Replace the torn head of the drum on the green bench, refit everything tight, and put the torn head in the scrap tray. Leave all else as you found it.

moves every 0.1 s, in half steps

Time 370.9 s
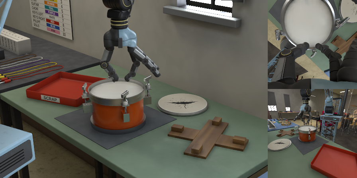C522 R484639622500600500599500514020t500477676i530625657m500521678r470624657e427499548

R484502546500392500500
R484500546500392500500
R484500546500394500500
R484500548500394500500
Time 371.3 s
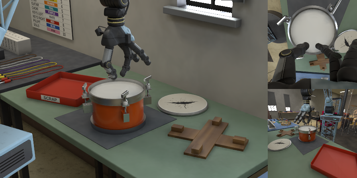C522 R481639631500600499563500578020t500477676i530625657m500521678r470624657e432502550

R482500546500394502500
R484500546500392502500
R484502546500392500500
R484500548502392500500
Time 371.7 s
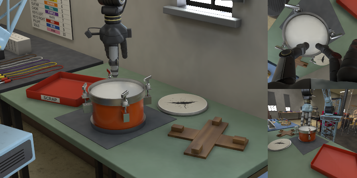C522 R477639640500600499493501600020t500477676i530625657m500521678r470624657e439506551

R482500546500394500500
R486500545500394500500e544526506
R484502548500394500500
R486500545500394502500
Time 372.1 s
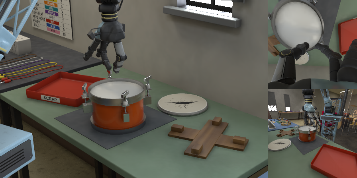C522 R474639649500600499434501575020t500477676i530625657m500521678r470624657e447511553

R484500546500392502500
R484500546500396500500
R486502543500402500500
R487500537500416500500
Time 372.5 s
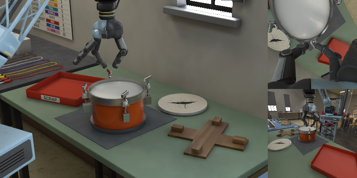C522 R471639659500600499400500504020t500477676i530625657m500521678r470624657e454518556

R491500528502436500500
R495500515502460500500
R497500507
hold
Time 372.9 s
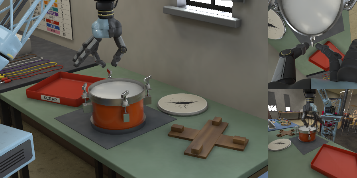C522 R470639662500600500402500480020t500477676i530625657m500521678r470624657e457521557

hold
hold
R502516498500512500500
R503530495500526500500
R503536495500556500500
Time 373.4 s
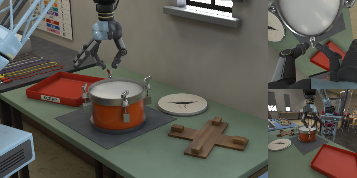C522 R470641661500600500401500485020t500477676i530625657m500521678r470624657e457521558

R502528498500582500500
R498518500500598500500
R500508500500600500500
R500500500500600500500
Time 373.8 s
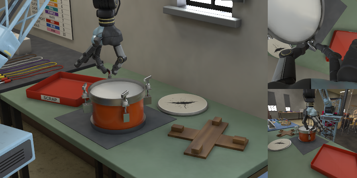C522 R471647661500600500412500548020t500477676i530625657m500521678r470624657e451520562

R500498498500600500500
R498500500500600500500
R500500500500600500500
R500500500502600500500
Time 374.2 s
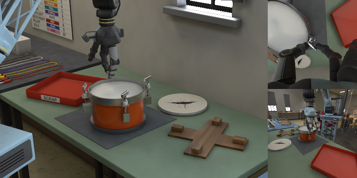C522 R471646661500600500456500590021t500477676i530625657m500521678r470624657e443518566

R500500500500600500500
R500500498500600500500
R498500500500600500500t500501500
R498498500500600498500e468496512
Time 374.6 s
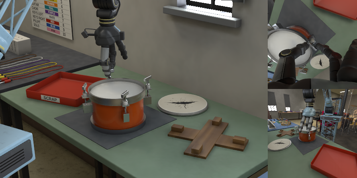C522 R471647661499600500532500595021t500477676i530625657m500521678r470624657e436516569

R498498500500600498500
R500498500500582500500
R500486500500514500500t500501500
R500476500500442500500
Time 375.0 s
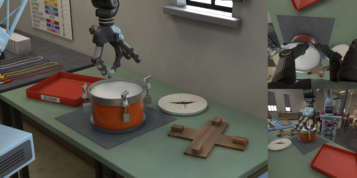C522 R470646661500600500573500569021t500477676i530625657m500521678r470624657e431516570

R502468500500402500500
R502468498500396500500
R502476500500398500500
R502488500500398500500
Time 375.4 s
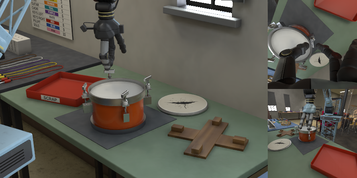C522 R471640661500600500521500598020t500477676i530625657m500521678r470624657e437514565

R500498500498398500500
R500500500500398500500
R500500500500398500500
R502500498500398500500
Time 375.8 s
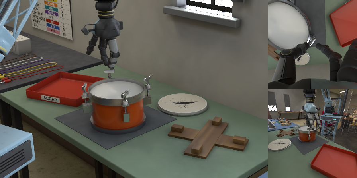C522 R470639661500600500445500583020t500478676i530625657m500521678r470624657e444516562

R500502500498398500500
R500500500500398500500
R500500500500398500500
R502500500500398500500
